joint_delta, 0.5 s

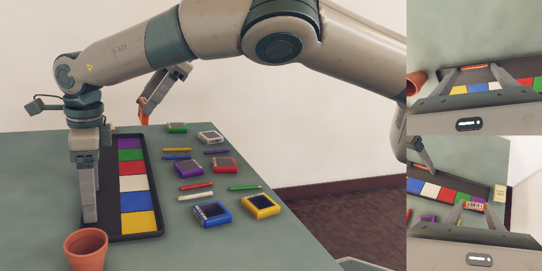R joints 101 -8 -96 59 -95 59 -155, 764 246 126, 44 36 -82, 71 -70 8, 59. L joints -62 139 27 61 132 -67 38, 700 540 17, -1 0 -100, 62 -79 -1, 100. Torso joints 545. Camera 286 978 412, 35 -85 -39, -91 -40 6

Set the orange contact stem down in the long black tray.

R500500500500500500500490 L498500501497501499498469
